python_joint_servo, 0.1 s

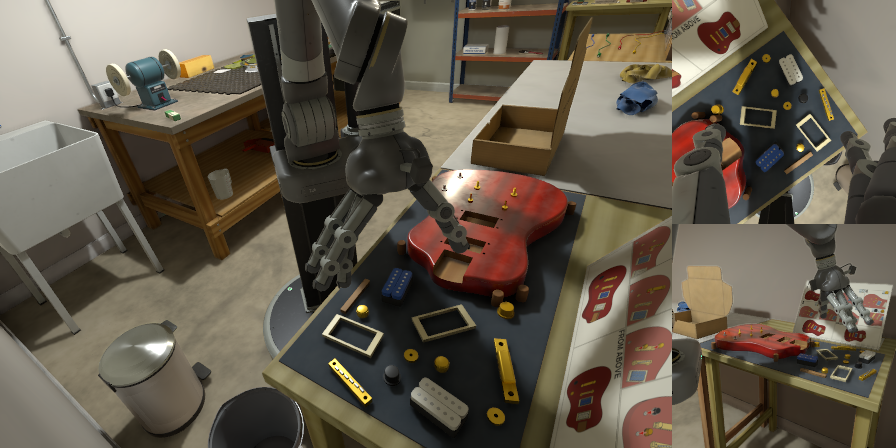R joints -6 9 -3 108 -13 53 76, 612 30 1030, 31 2 -95, 5 -100 0, 152, tips 0 -92 176, 30 124 157, 0 90 178, -30 124 157. Torso joints 674. Base. Camera 995 -121 1386, -81 13 -58, 24 96 -11
arm.servo_j([-0.110, 0.156, -0.060, 1.883, -0.231, 0.924, 1.318])
arm.gripper.move(0.152)
arm.move_thumb(0.000, -0.092, 0.176)
arm.move_index(0.030, 0.124, 0.157)
arm.move_middle(0.000, 0.090, 0.178)
arm.move_ring(-0.030, 0.124, 0.157)
torso.move(0.674)
base.move(0.000, 0.000, 0.000)

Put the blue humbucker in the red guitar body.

arm.servo_j([-0.127, 0.107, -0.058, 1.942, -0.243, 0.912, 1.371])
arm.gripper.move(0.135)
arm.move_thumb(0.000, -0.080, 0.176)
arm.move_middle(0.000, 0.077, 0.178)
